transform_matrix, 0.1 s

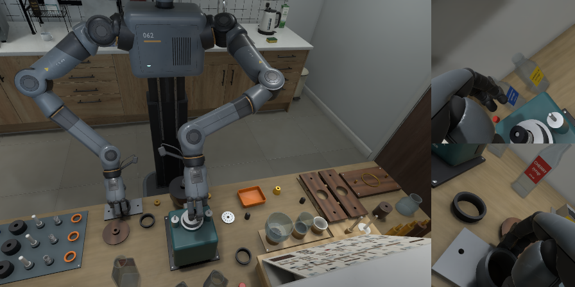R 424 -237 34, 0 0 -100, 100 2 0, 50, tips 16 13 124, 27 79 125, 6 80 125, -13 42 57. L 613 8 254, 1 0 -100, -100 -3 -1, 70, tips 17 -4 124, 27 -90 124, 6 -90 124, -13 -40 67. Base. Camera 1033 -77 915, -70 23 -68, 24 97 8
right matrix: -0.017 1.000 -0.003 0.424 1.000 0.017 -0.001 -0.237 -0.001 -0.003 -1.000 0.034; gripper: 0.050; thumb: 0.016 0.013 0.124; index: 0.027 0.079 0.125; middle: 0.006 0.080 0.125; ring: -0.013 0.042 0.057
left matrix: 0.027 -1.000 0.006 0.613 -1.000 -0.027 0.002 0.008 -0.002 -0.006 -1.000 0.254; gripper: 0.070; thumb: 0.017 -0.004 0.124; index: 0.027 -0.090 0.124; middle: 0.006 -0.090 0.124; ring: -0.013 -0.040 0.067
base: 0.000 0.000 0.000

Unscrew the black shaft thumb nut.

right matrix: -0.017 1.000 -0.002 0.423 1.000 0.017 0.000 -0.237 0.000 -0.002 -1.000 0.031; gripper: 0.036; thumb: 0.018 0.033 0.121; index: 0.026 0.069 0.124; middle: 0.006 0.069 0.123; ring: -0.013 0.041 0.057
left matrix: 0.026 -1.000 0.006 0.613 -1.000 -0.026 0.002 0.008 -0.002 -0.006 -1.000 0.254; ring: -0.013 -0.040 0.066
